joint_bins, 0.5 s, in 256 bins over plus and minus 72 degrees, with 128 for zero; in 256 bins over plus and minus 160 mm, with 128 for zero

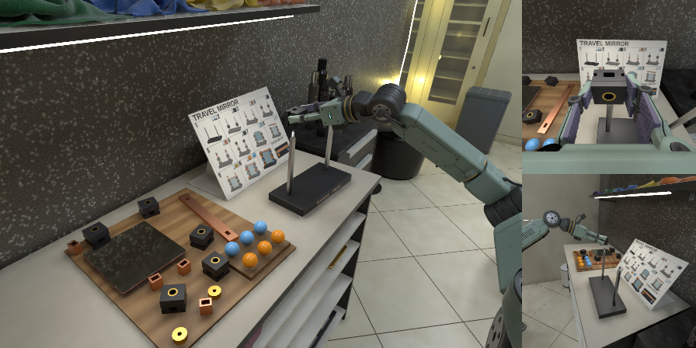R joints 88 88 -59 101 -107 55 18, 807 -339 305, 93 -8 -36, -8 -100 4, 49. Torso joints 618. Base. Camera 377 434 625, 51 -70 -50, -80 -59 1

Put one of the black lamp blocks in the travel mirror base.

128 125 126 129 124 126 131 79 128 128 128 128
